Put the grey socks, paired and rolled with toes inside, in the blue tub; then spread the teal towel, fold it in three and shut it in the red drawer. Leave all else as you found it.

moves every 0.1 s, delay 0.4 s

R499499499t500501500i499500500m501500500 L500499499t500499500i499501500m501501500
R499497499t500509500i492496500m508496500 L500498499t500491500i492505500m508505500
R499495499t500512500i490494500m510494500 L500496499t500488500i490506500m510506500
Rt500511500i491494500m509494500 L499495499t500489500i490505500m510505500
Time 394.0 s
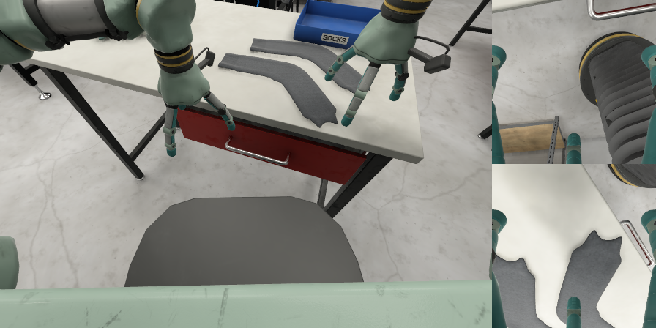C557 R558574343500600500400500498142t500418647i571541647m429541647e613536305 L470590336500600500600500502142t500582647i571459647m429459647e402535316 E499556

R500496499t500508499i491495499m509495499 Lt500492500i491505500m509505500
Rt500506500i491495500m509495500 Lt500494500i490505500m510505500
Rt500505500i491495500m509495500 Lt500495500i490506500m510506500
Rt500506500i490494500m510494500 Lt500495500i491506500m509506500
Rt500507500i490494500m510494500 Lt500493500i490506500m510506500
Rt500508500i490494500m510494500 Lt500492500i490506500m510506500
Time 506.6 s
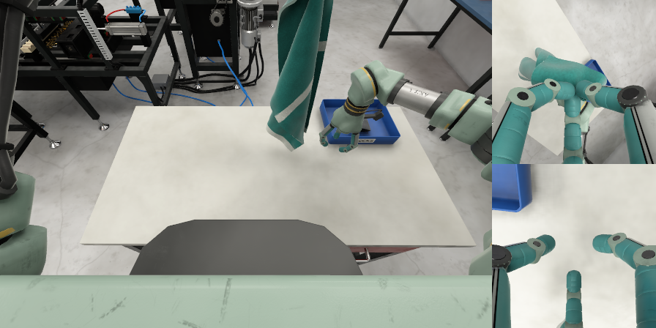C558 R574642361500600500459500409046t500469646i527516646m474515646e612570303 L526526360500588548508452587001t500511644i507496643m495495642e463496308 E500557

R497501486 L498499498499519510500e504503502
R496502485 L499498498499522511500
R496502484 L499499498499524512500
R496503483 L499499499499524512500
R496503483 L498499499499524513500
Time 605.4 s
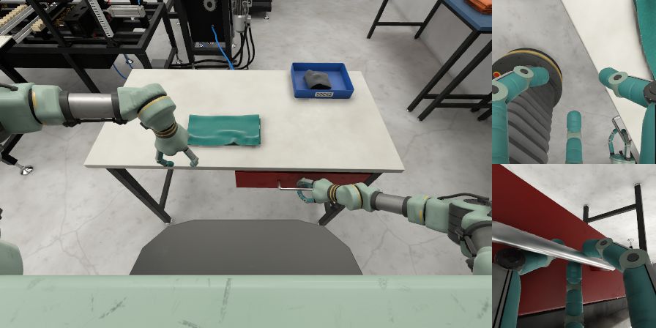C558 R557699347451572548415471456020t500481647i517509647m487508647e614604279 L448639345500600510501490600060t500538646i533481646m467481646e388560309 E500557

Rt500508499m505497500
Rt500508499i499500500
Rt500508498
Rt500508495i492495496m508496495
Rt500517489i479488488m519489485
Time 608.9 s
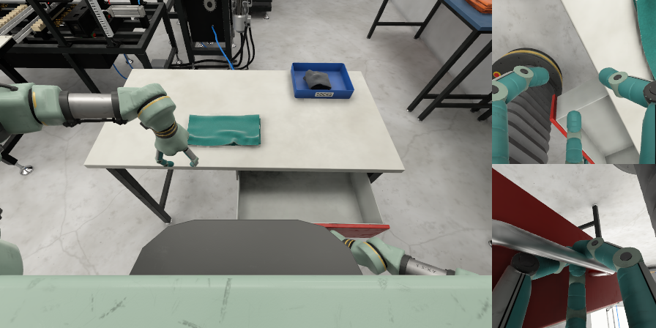C558 R555700295448578534418465454000t500495645i512500643m500505645e625607239 L448640345500600510501490600060t500538646i533481646m467481646e388560308 E500557

Re503496496
hold
hold
Rt500521485m526481474
R499499499500500500500t500515490i481495488m519485483
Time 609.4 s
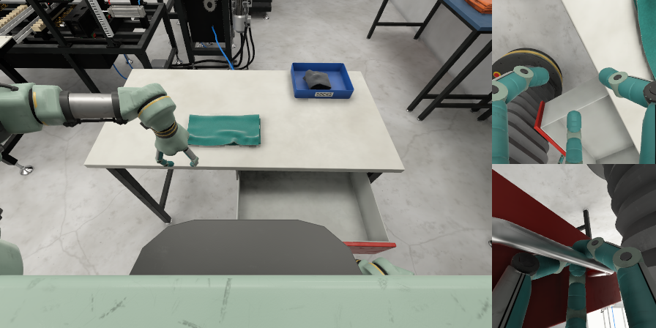C558 R555700280447579531419464454000t500495645i512500643m500505645e625606229 L448639345500600510501490600060t500538646i533481646m467481646e388560309 E500557

Rt500508494i488500494m512490490
R500498499t500501498i496504499m504495496
Rt500498500i501507502m499498500
hold
Ri499505501
Rt500501499
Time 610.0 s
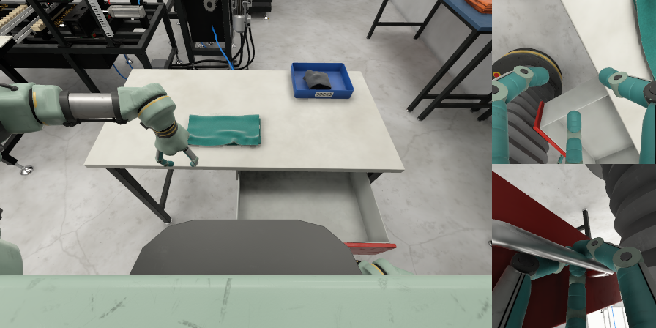C558 R554701279447579531419463454000t500494645i512500643m500505645e625606228 L448639345500600510501490600060t500538646i533481646m467481646e388560309 E500557

hold
Ri498501499
hold
Rm502498499
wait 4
Rt500502500
hold
hold
hold
Rt500502499
hold
Rm502497499
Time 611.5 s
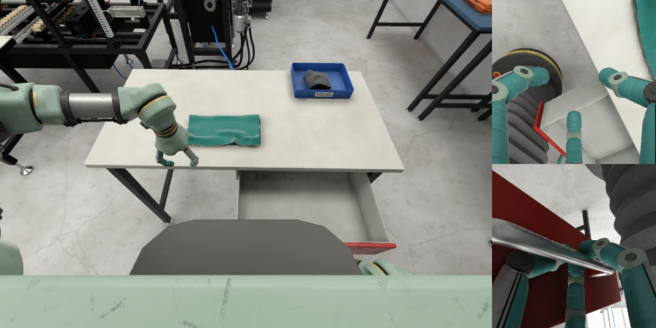C558 R555700280447579530419463454003t500491646i514506645m498504646e625606229 L448640345500600510501490600060t500538646i533481646m467481646e388560309 E500557

hold
Rt500503499
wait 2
Rt500501499i499502500m500498499
Rt500492500i503504500m491504500
Rt500482500i509507501m481510501
Rt500480501i510508501m478512501
Ri508506501m483509501
Rt500494500m491504500
Ri502501500
hold
Rt500501500m500499500
Rm500499500
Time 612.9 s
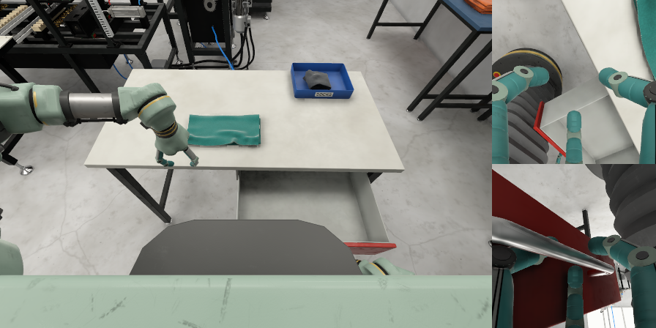C558 R555700280447579530419463454035t500473646i522513646m481513647e625606229 L448640345500600510501490600060t500538646i533481646m467481646e388560309 E500557

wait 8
R500498498
R501495498
R505490496
R511482493e510485492
R515473491500500499500e515476490
R517463492499499498500e518470491
R515453498498498495500t500492500i507504500m493504500e520465498 Lt500508500i507496500m493496500
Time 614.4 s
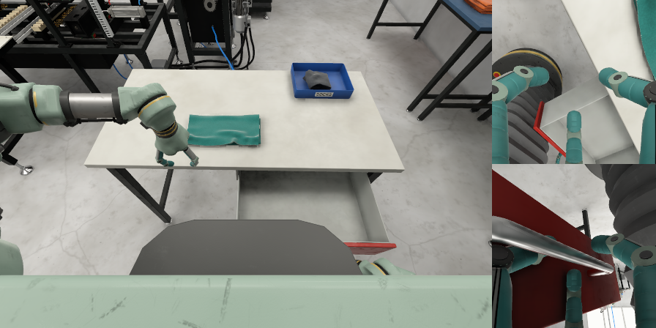C558 R555700279447579530419463454042t500471646i525515647m475515647e626605228 L448640345500600510501490600060t500538646i533481646m467481646e388560309 E500557

R510444506495497491500t500484500i514508500m486508500e520465509 Lt500510500i508495500m491495500
R504437514493496488500t500482500i515509500m484509500e519468521
R499432521492495485500e515475532
R494434526493493484500t500495500 Li502499500
R486442530494491484500m498501500
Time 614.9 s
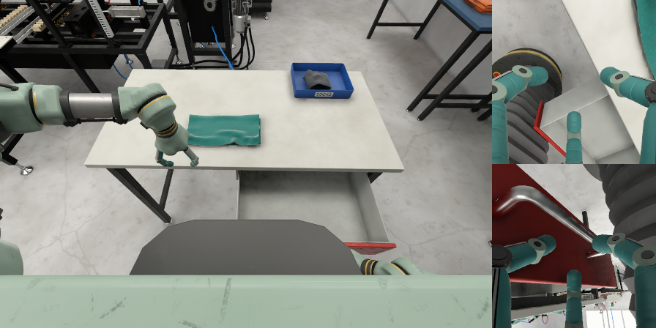C558 R561687277449581528419465454049t500467646i528516647m472516647e631596225 L448639345500600510501490600067t500542646i536479646m464480646e388560309 E500557

R476454535496489485500
R465467541498486485500
R457476546500483486500
R454481547501483487500e454533592
R454483547501483488500e454513597
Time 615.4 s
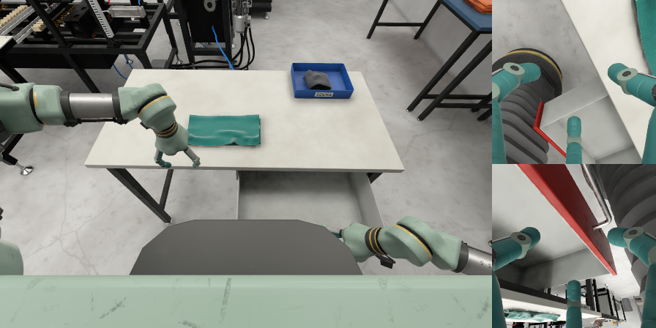C558 R560663287465592517417477449079t500452646i541524647m459524647e636588236 L448640345500600510501490600080t500548646i541476646m459476646e388560309 E500557

R454483548501483487500e451497600
R452483550502482486500e445484600
R450483552502481486500e440471597
R450483553502481486500e437458592 L500498499
R451484554502481487500e437449582 L500499503
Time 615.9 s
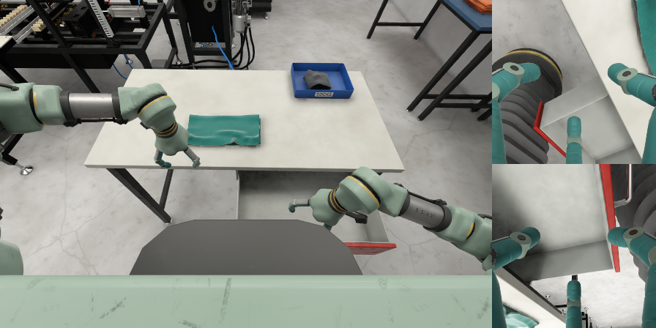C558 R545655303478597511426490433080t500452646i541524647m459524647e621603266 L448640345500600510501490600080t500548646i541476646m459476646e388560309 E500557

R454485556503481488500e439451567 L501501509501500500500
R460487559504481491500e443460550 L503502520503500500500
R465490562505481493500 L505504530504500500500
R469493565506481495500 L506506539505500500500
R471495566507481496500 L507507545506500500500
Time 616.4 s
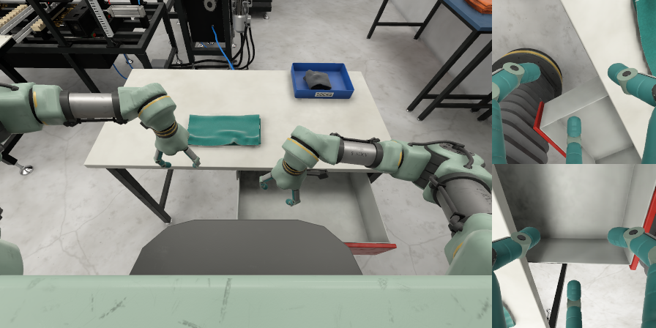C558 R524649326495599509447505415080t500452646i541524647m459524647e599592304 L449640345500600510501490600080t500548646i541476646m459476646e389560309 E500557

R473496567507481497500 L507507548507500500500
R473497567507481497500 L507507549507500500500
R474496565507482497500 L507507548507500500500
R476497561506483497500 L506506545506500500500
R481496549505486498500 L505505536505500500500
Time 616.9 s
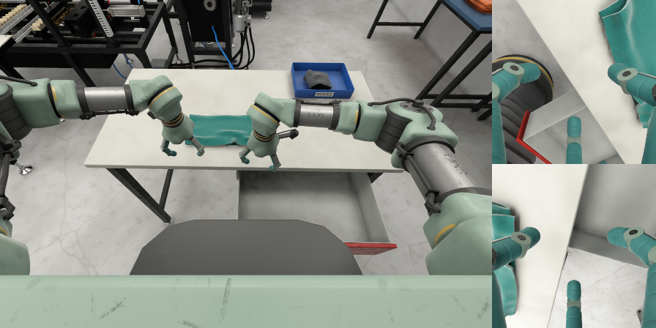C558 R511646351501599515473515405080t500452646i541524647m459524647e578579320 L450642359500599515501485599080t500548646i541476646m458476646e394561312 E500557

R486497536504490499500 L504503526504500500500
R492498520503494500500 L503501514
R497498509
hold
hold
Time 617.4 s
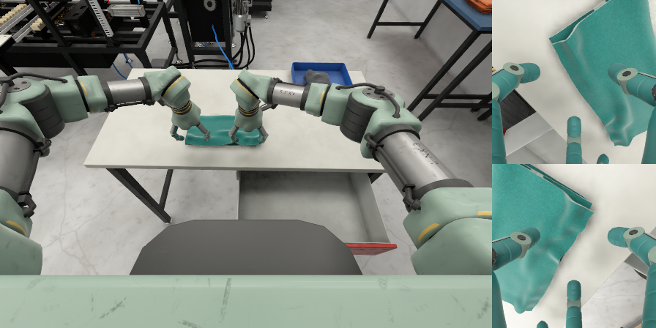C558 R501645376501597522496522403080t500452646i541524647m459524647e560575324 L453645377500597523501477597080t500548646i541476646m458476646e404565317 E500557

hold
hold
hold
R502499498 L501498499
L502498499
hold
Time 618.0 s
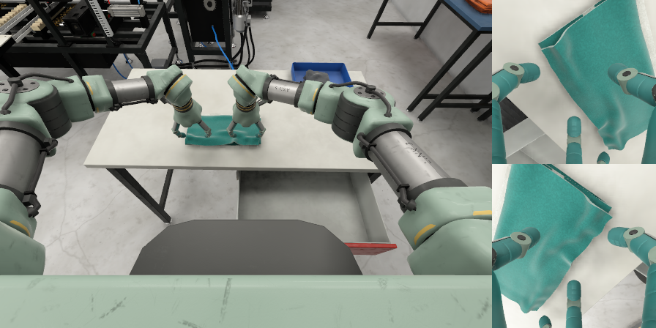C558 R499645380500597524500524403080t500452646i541524647m459524647e555575324 L453646380500597524501476597080t500548646i541476646m458476646e406566318 E500557

R502498499
hold
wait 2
R501503504502500500500 L501503505502500500500
R501509511504500500500 L501508512504500500500
R501518521507500500500 L501517522507500501500
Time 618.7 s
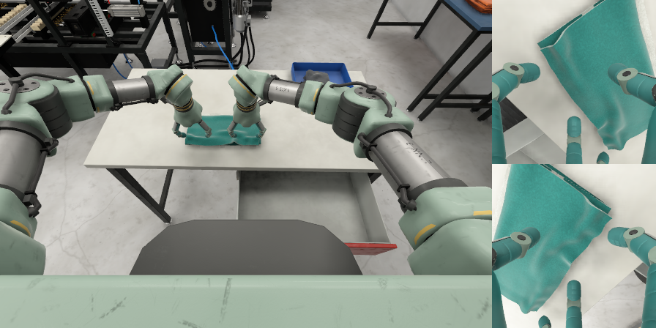C558 R499645380500597524500524403080t500452646i541524647m459524647e556575324 L453646381500597524500476597080t500548646i541476646m458476646e406566318 E500557

R501524527509500500500 L501523529509500501500
R501528526508500500500 L501528527508500501500
R502528520507500500500 L501528521507500500500
R501523510 L501522511
R501516502e487507496 L501515503
R501508493 L501508493
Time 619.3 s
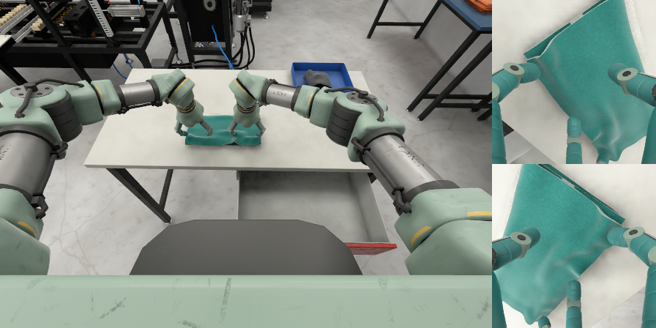C558 R499650386500595530500530405080t500452646i541524647m459524647e552578324 L454650387500595530501470595080t500548646i541476646m458476646e409570319 E500557

R501503485 L501503485
R501500477 L500501477
R501499471 L500500471
R501499468m500501500e519498501 L500499468m500499500
R501499467e517495502 L501499467
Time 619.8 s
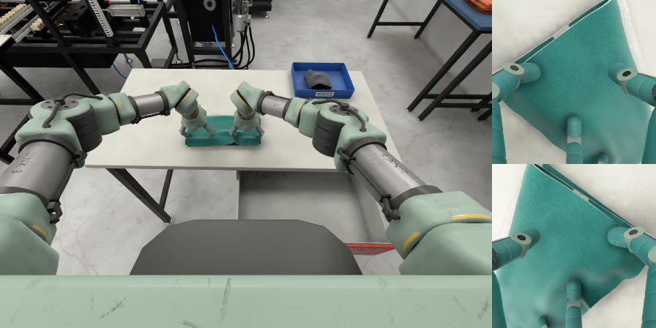C558 R500659391500594535500535406080t500452646i541524647m459524647e547583321 L454659392500594535501465594080t500548646i542476646m458476646e414577318 E500557

R501499467e515494502 L501499466
R501500466i501501500m500502500 L501499466i500499500m500498500
R501500466 L500499466
R500499467e510496501 L500499467
R501499468i501502500e508492502 L500499467i500498500
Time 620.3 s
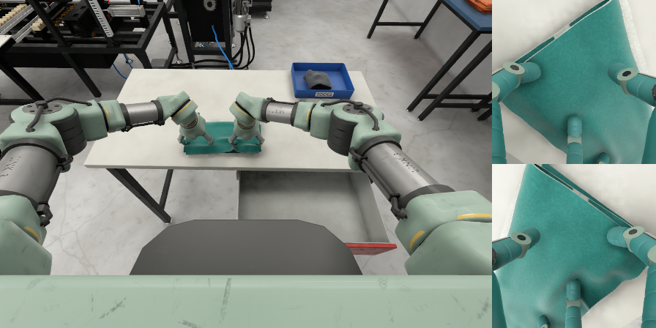C558 R499660381500593536500536407079t500452646i541523646m459523647e555582322 L453660382500593536501464593080t500548646i542477646m458477646e406576316 E500557

R501499470e506492502 L500499469i500498501m500498501
R501499475 L501499475
R501498483m499501500 L501498483
R501493490 L501494490
R501488493t500496500i504504501m495503500 L501488493t500504501i504497500m497497500
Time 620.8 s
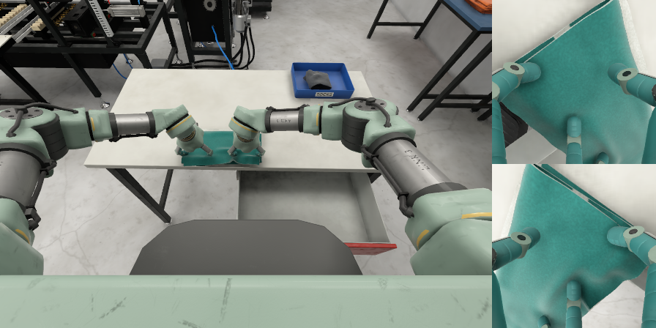C558 R499660370500593536500536407079t500452646i542523646m459524647e561580323 L453659371500593536501464593080t500548646i542477646m458476646e399576312 E500557

R501484489t500492500i509506500m491506499 L501483490t500508500i509494499m492494499e496489501
R501483481501500500500i507504500m493504500 L501482482m492496499e493488499
R501486470i504501500m497502500 L501486471501500500500i504498500m495499500e490491496
R501491463502500500500e502488503 L501491462502500500500m499501500
R501496463i500499500m500499500e499489503 L501496463i499501500
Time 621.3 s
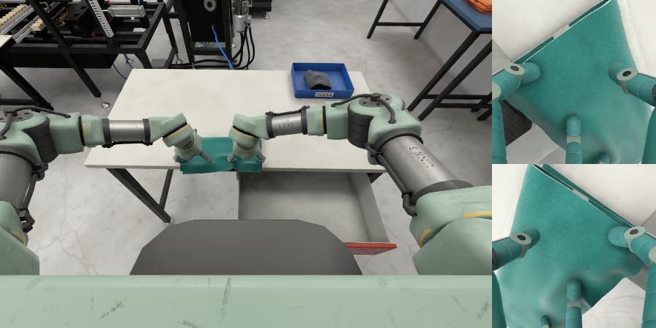C558 R499658362500593536500536407082t500451647i543525647m458525647e563578323 L453658363500593536500464593082t500549646i542475647m458475647e396576310 E500557

R501498470 L500498470
R501499481 L501499481
hold
R501499496500500500500 L501499496
R501499498
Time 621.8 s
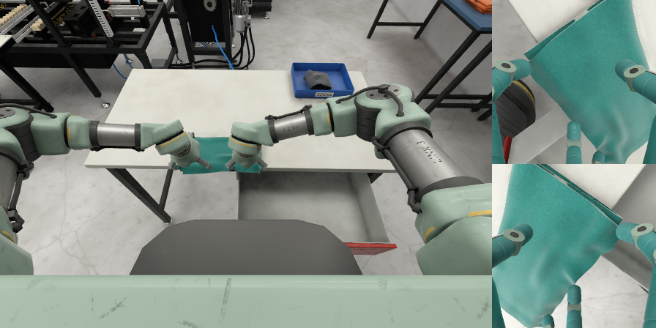C558 R499654353500593537500537407096t500444646i549528647m451529646e564573324 L453654354500593537501463593097t500556646i549471647m451472647e392572308 E500557

hold
hold
R499506500 L502505499
R498514501 L503513500
R498523502 L504523500
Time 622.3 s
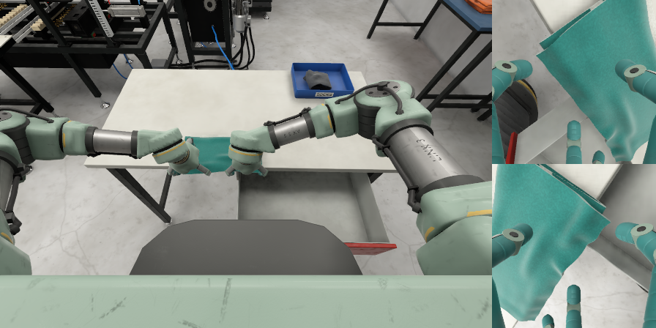C558 R499654347500593537500537407096t500444646i549528647m451528646e564572325 L453654348500593537500463593096t500556646i548472647m451472647e391573307 E500557

R499528502 L504528501
R499529501 L503529500
R500526499 L502526499
R501518498 L501518498
R501510497 L501510497
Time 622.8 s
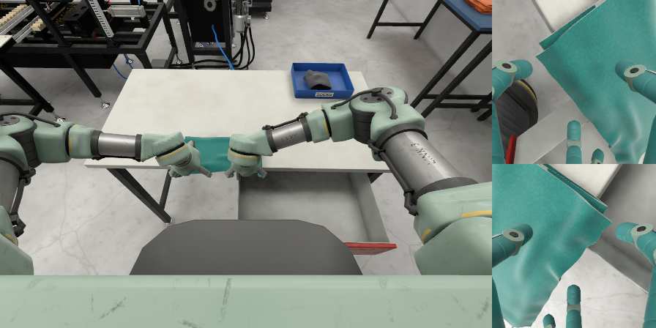C558 R499658348500593537500537407096t500444646i549528647m451528646e563575324 L454658348500593537500463593096t500556646i548472647m451472647e392575307 E500557

R501504494 L501503496e505499504
R501501492 L501501493e505493507
R501500492e499498501 L501499493501500501500e507486511
R501499493501500500500e497495502 L502499494t500499501e510481514
R501498495504500500500e495493503 L504499496502500500500e518470522
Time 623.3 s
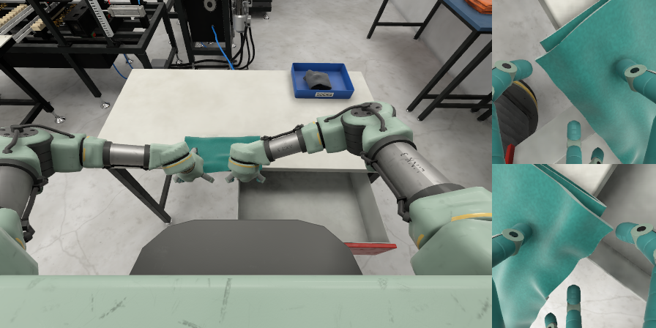C558 R498668348500593537500537407097t500444646i549528647m451528646e562582322 L454668348500593537500463593096t500556646i548472647m451472647e394582306 E500557

R501497496506500500500e493493503 L502499497502500500500e527458529
R501498500507500500500t500502500e491490504 L501498499502500500500t500498500e534454531
R501497504507500500500e489487505 L498497500e535456528
Re491489504 L498497500501499501500t500498500e527470519
L498498500t500498500e516484510
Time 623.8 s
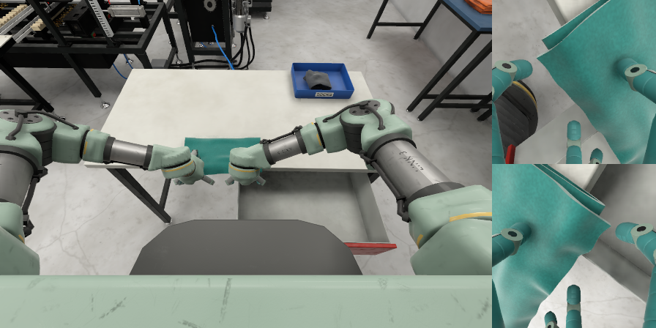C558 R499668346500592540500540408097t500443646i549528647m451528646e561581323 L455668346500592539501461592097t500557647i548472647m451472647e397576311 E500557

Le507494504
Rt500499500 L500498499500500500500
L500499499
hold
hold
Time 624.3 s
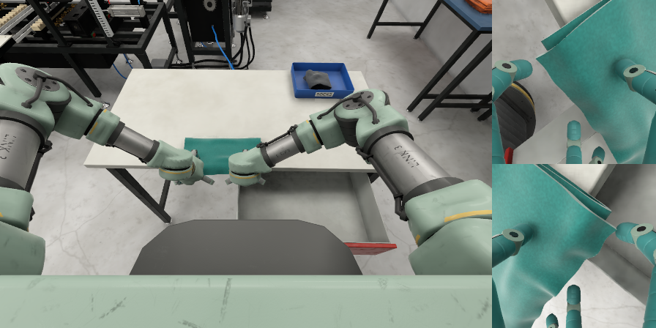C558 R498667347500589546500546411096t500445646i549528647m451528646e557577324 L454667346500591541500459591096t500556647i548472647m451472647e407561320 E500557

R501498503 L501498503t500500499
R501497507499500501500 L501498508e498502499
R501497513 L501497516t500501500e497505498
R501497516498500501500t500504500i496498500m504498500 L500497520t500496500i497503500m504502500e493507496
R500496515t500505500m505498500 L500495519499500500500i496503500e493506496
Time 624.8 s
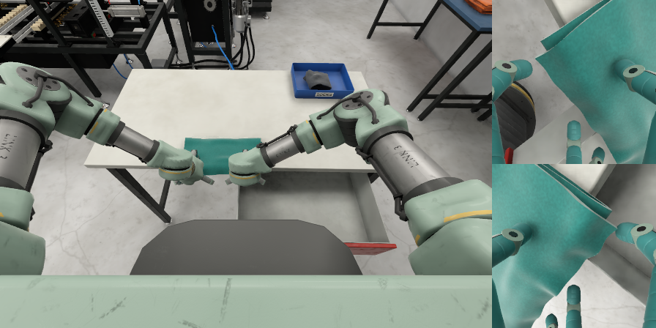C558 R498667347500589546500546411097t500444646i549528647m451528646e557577324 L454668347500591541500459591095t500555647i548472647m451472647e408561320 E500557

R500493512498500500500i496498500m505498500 L500493515t500496500i496503500m504503500e494502497
R500490508497500500500t500503500i496498500m505497500 L500490509499500500500t500495500i496503500m504503500e495498498
R501488504496500500500t500504500i496498500m504497500 L501489504498500500500i496503500m504503500e495498498
R501487502496500500500t500505500i496498500m504497500 L501487501t500495500i496502500m504502500e495497498
R501488501496500500500t500505500i496498500m504497500 L501488500498500500500t500495500i496502500m504502500e495497498
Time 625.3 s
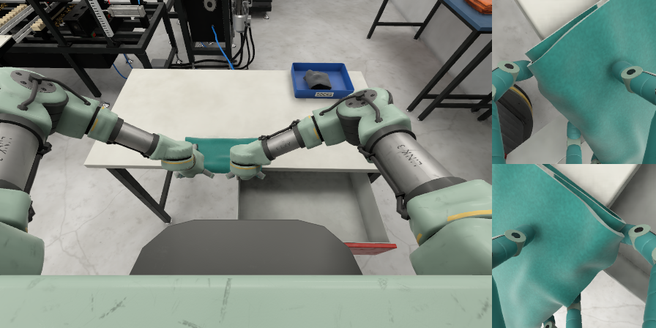C558 R498667352500590544499544410089t500448646i546526647m454526646e558576324 L454667353500592540500460592089t500551646i545474647m454473647e406563319 E500557

R501491500t500505500i496498500m504498500 L501490500t500495500i496502500m504502500e494500497
R501494500498500500500t500505500i496498500m504498500 Lt500496500i496502500m504502500e495503497
R500497500t500505500i496497500m504498500 L502496500t500496500i496502500m504502500
R500498501t500505500i496497500m504498500 L501498500t500496500i496502500m504502500
Rt500505500i496497500m504498500 L501499500t500496500i496503500m504503500
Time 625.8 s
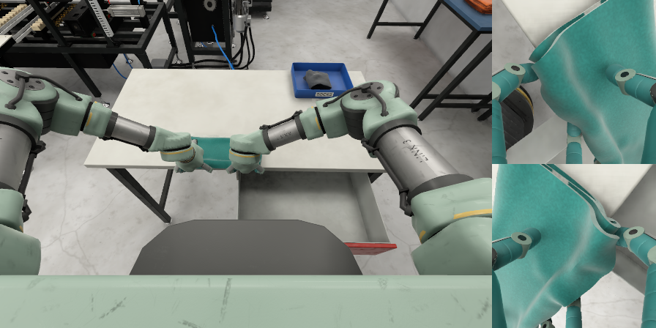C558 R498662354500592540500540408077t500454646i541524647m460523646e559573325 L454663355500592538500462592076t500545646i540477647m459477647e404562318 E500557

R500499500t500505500i495498500m504498500 L501500500t500496500i496503500m504503500
R500499500t500505500i495498500m504497500 L502499500t500496500i496503500m504503500
Rt500505500i495497500m504497500 L502499500t500496500i495502500m505502500
R500499500t500505500i495497500m504497500 L502499500t500496500i495502500m505502500
R500500500t500505500i495497500m504498500 Lt500496500i495502500m505502500
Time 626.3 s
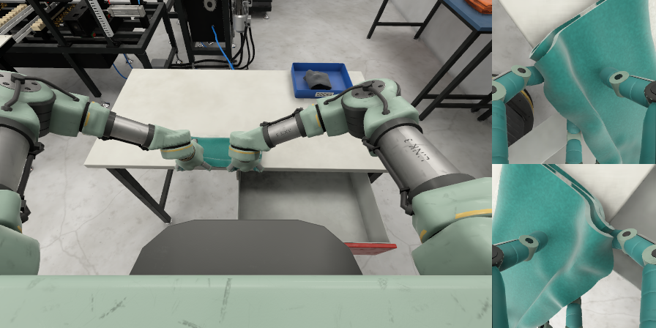C558 R498662354500592538500538408065t500461646i536520647m465520647e559572325 L454662355500593538500462593065t500539646i535480647m464479647e403562317 E500557

Rt500505500i495497500m504498500 L502499500499500500500t500496500i496503500m504503500
R500499500499500500500t500505500i495497500m504498500 Lt500496501i496503500m504503500
R500499500t500504500i495497500m504498500 L501499501t500496501i496503500m504503500
R500499500t500504500i495497500m504498500 L501499501t500495500i495503500m505503500
R500499500t500504500i495497500m504498500 Lt500494500i495503500m505503500
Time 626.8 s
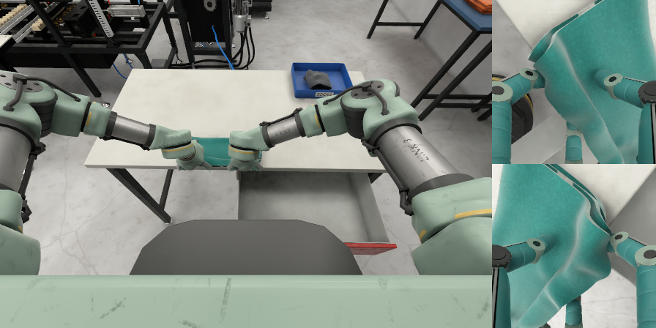C558 R498662355500592538500538408049t500469646i528516647m471517647e559572325 L455662356500593538500462593050t500532646i528483647m471483647e403563317 E500557

R500499500t500504500i495497500m504497500 L502500500t500494500i495503500m505503500
R500499500t500504500i495497500m504497500 Lt500495500i495503500m505503500
R500499500t500504500i495497500m505497500 Lt500494500i495503500m505503500
R500500500t500504500i495497499m505498500 L501499500t500494500i495503500m505503500
R500500500t500504501i495497500m505498500 L501499500t500494500i495503500m505503500
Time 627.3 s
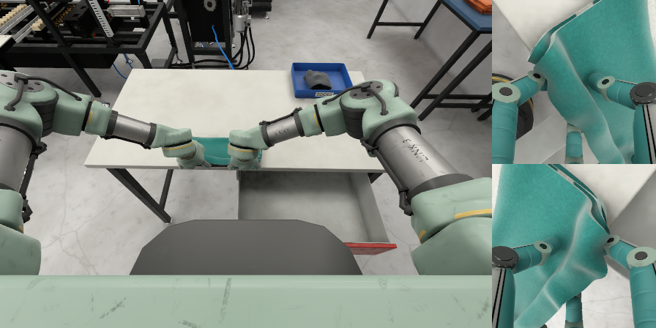C558 R498662355500593537500537407036t500475646i522513647m475514647e558572325 L455662357500593537500463593036t500526647i523487647m477487647e404563318 E500557

R500500500t500504500i495497500m505497500 Lt500494500i495503500m505503500
R500499500t500505500i495497500m505497500 L502499500t500494500i495503500m505503500
Rt500506500i495497500m505497500 Lt500493499i494503499m506503499
Ri494497500m505497500 Lt500493499i494503499m507504499
Rt500506499i494496499m506496499 Lt500496499i494504499m507504499
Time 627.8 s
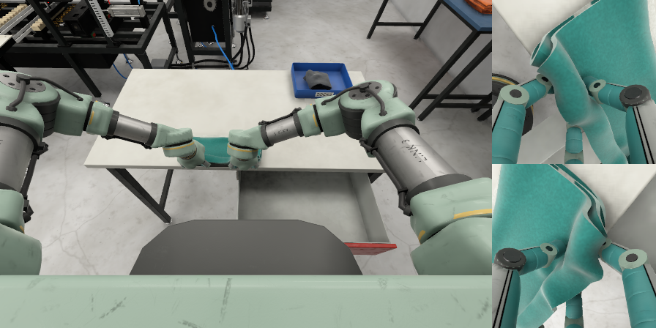C558 R497663356500593537500537407021t500482647i515508647m482511647e558573325 L455663357500593537500463593019t500517647i515491647m484491647e404563318 E500557

Rt500508499i493495499m506496499 Lt500498499i496503499m505503499
Rt500503499i496497498m507496499 Lt500486493i485509491m516509491
Rt500508496i489493494m509495495 Lt500475486i473516480m527516480
Rt500520490i476486484m522487486 Lt500469480i466520470m534520470
Rt500529483i466480473m532482475 Li467520472
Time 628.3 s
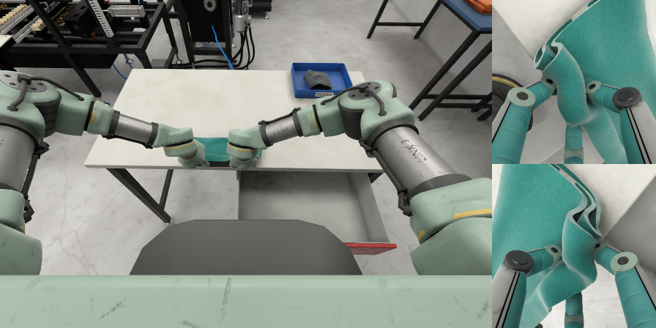C558 R497663356500593537500537407012t500486648i511507649m486508648e558573325 L456663357500593537500463593012t500513648i512493648m487492649e404563318 E500557

Rt500531480i464479468m534481471 Lm532519472
Rm533481473
Ri465479469m532482473
Rt500529481
R502498499 L500498499
R502496499 L500495499
R502491499 L500490498
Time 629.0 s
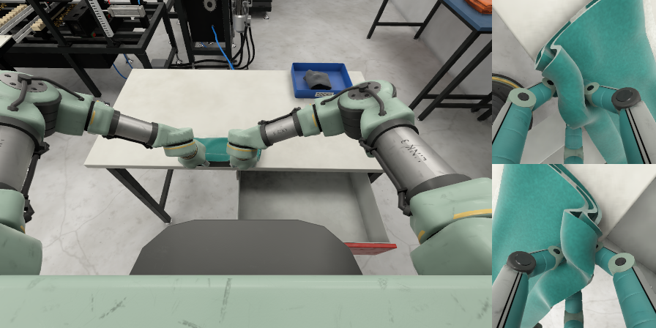C558 R497663356500593538500538407006t500488648i509505648m490505647e557573325 L456663357500593537500463593007t500510647i510493647m490494647e404563318 E500557

R501485499499500500500 L499484498499500500500
R501478500 L499478497
R501473500499500500500 L499473497
R501471499499500500500 L500471497499500500500
R502472499 L500472497e497478500
R502476499499501500500 L500476498
R502481500 L500481498
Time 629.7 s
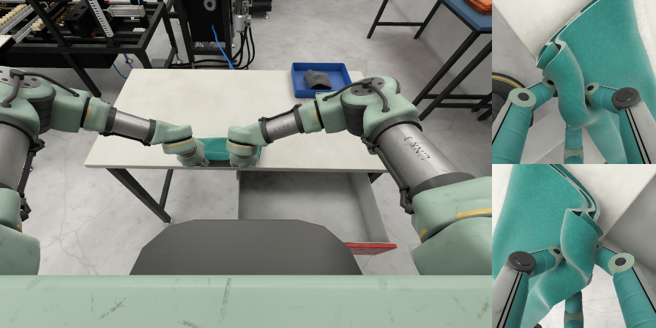C558 R497659356500593537500537407006t500488648i509505648m490505647e558570326 L456659357500593536500464593007t500510647i510493647m490494647e403560318 E500557

R502488500 L500488498
L500492499
hold
R501497499
hold
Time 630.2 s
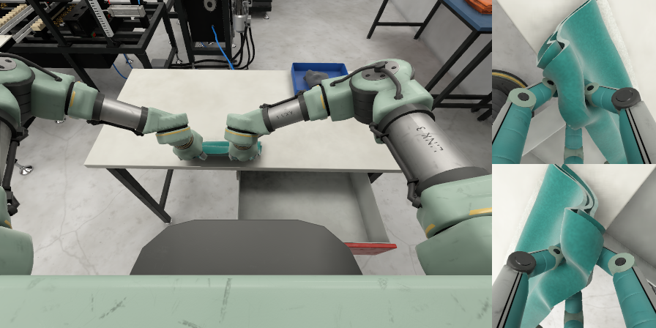C558 R497650356500593535499535407006t500488648i509505648m490505647e559563327 L456650356501594535500465594007t500510647i510493647m490494647e402553318 E500557

hold
R504494498499500501500 L502495498499500500500
R506489497 L505490497
R510481496498500501500 L510482495498500500500
R515474494498500500500 L515474493498500501500
R521467492497500500500 L523467491497500501500
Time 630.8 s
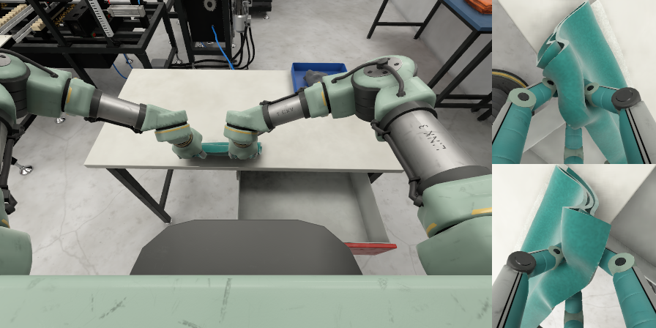C558 R497648356501594535499535406006t500488648i509505648m490505647e560562327 L456648356500594535500465594007t500510647i510493647m490494647e402551317 E500557

R529463489497500500500e529469498 L530463488497500501500t500472482
R538465487497500500500 L540465486496500500500e528477511
R546470485496500500500 L548470485e539481514
R555478483 L558479484497500500500
R563487483497500500500 L565488482497500500500
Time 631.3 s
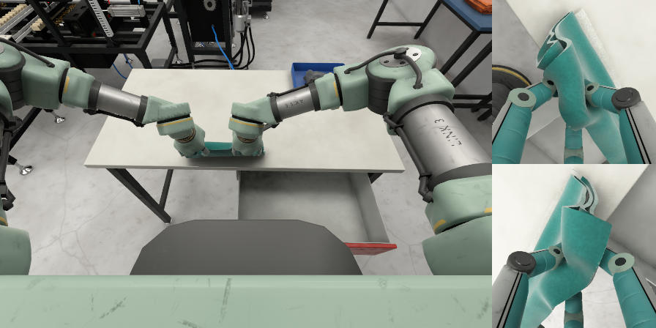C558 R500643355500594533499533406006t500489648i509506648m490505647e565557327 L459643355500594533500467594007t500510647i510493647m490494647e404547318 E500557

R570496481497500500500 L571495481497500500500
R574500481 L575500481497500500500
R575502481497500500500 L575502481
R572503481 L572503482498500500500e570509506
R563503483498500500500e553498461 L564503483e562510503
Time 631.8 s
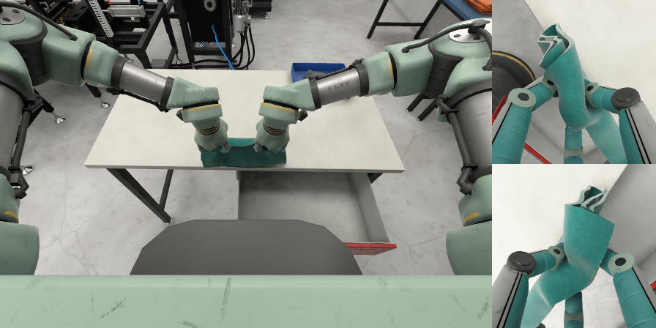C558 R519631349500596529499529404006t500489648i509506648m490505647e583547323 L479631349500596529501471596007t500510647i510493647m490493647e419540324 E500557

R553503485 L553503485e552508499
R539501489499500500500 L539501489499501499500e538509499
R526501492 L527500492
R514499495499500499500 L515499495
hold
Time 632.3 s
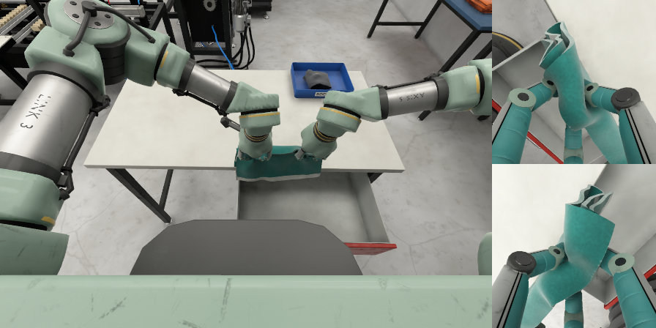C558 R548632342499597526499526403006t500489647i509506648m490505647e609546308 L507632342499597525501475597007t500510647i510493647m490493647e445542328 E500557

hold
hold
R500498499
hold
hold
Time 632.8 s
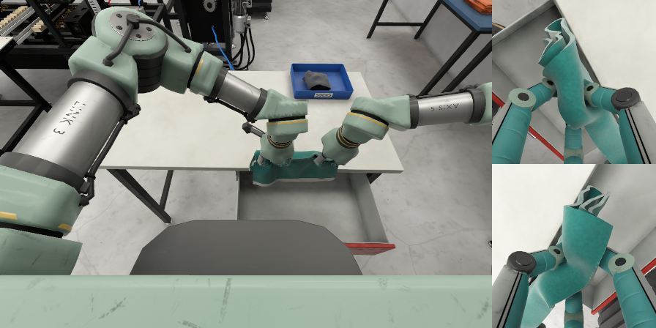C558 R559634339500597525500525403006t500489647i509506648m490505647e617546301 L519634339500597524501476597007t500510647i510493647m490493647e455546328 E500557

hold
R497498499 L497498499
hold
hold
R498498499
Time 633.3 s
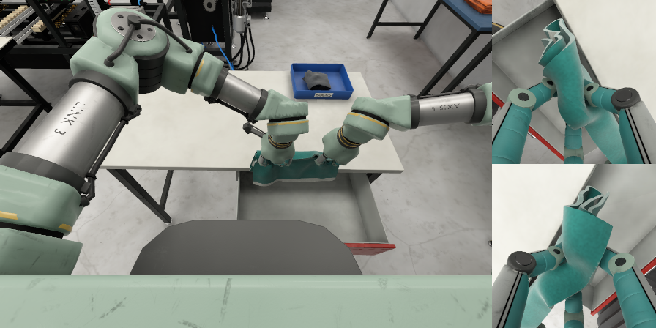C558 R559634339500597524499524403006t500489647i509506648m490505647e617546301 L519634339500597524501476597007t500510647i510493647m490493647e456546328 E500557

hold
hold
hold
hold
hold
